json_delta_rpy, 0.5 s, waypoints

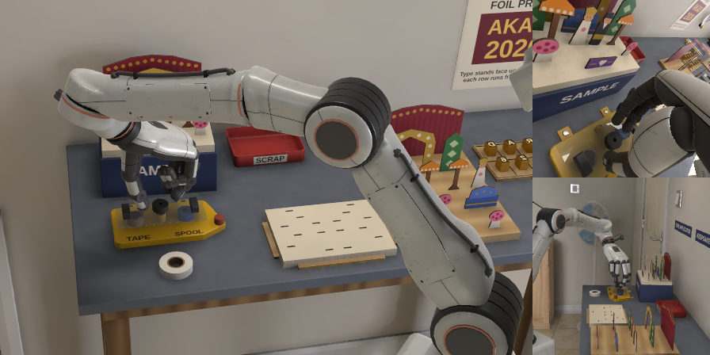R 670 -29 72, 0 -1 -100, -27 -96 0, 42, tips 21 35 177, 33 98 178, 9 98 178, -14 57 94, -31 55 85. Camera -136 987 1025, 41 -71 -58, -85 -52 4

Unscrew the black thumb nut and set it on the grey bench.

{"arm": {"position": {"x": -0.4, "y": 0.4, "z": -19.3}, "rotation": {"roll": 0.3, "pitch": -0.4, "yaw": 0.0}, "thumb": {"thumb_x": -0.2, "thumb_y": 0.1, "thumb_z": 0.0}, "index": {"index_x": 0.7, "index_y": -0.3, "index_z": 0.7}, "middle": {"middle_x": 0.0, "middle_y": 0.2, "middle_z": 0.1}, "ring": {"ring_x": -0.8, "ring_y": -0.3, "ring_z": 0.1}, "little": {"little_x": 0.2, "little_y": 0.1, "little_z": 0.0}}}
